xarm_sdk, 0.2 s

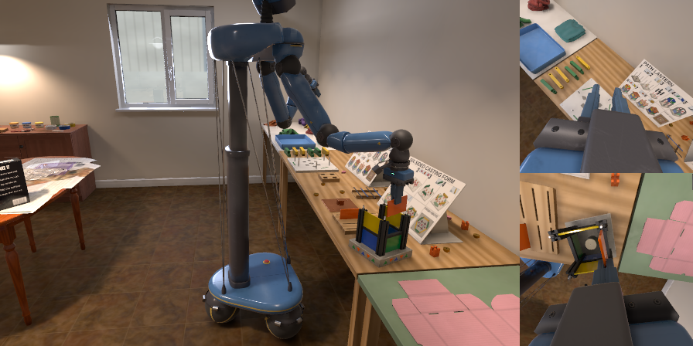R 357 -718 1048, 8 2 -100, 25 -97 0, 3. L 481 448 1315, 66 38 -65, 50 -87 0, 26. Base. Camera -366 -1728 1523, 20 93 -31, 98 -21 1
right.set_servo_cartesian([356.7, -717.8, 1048.0, 179.8, -4.7, 14.6])
right.set_gripper_position(28)
left.set_servo_cartesian([481.3, 447.8, 1315.0, 179.9, -49.6, 30.0])
left.set_gripper_position(234)
base.move(0.0, 0.0, 0.0)

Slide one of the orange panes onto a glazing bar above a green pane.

right.set_servo_cartesian([355.8, -717.2, 1037.2, 179.9, -4.8, 14.4])
right.set_gripper_position(0)
left.set_servo_cartesian([481.4, 447.8, 1315.0, 179.9, -49.6, 30.0])
base.move(-0.1, 0.1, 0.0)
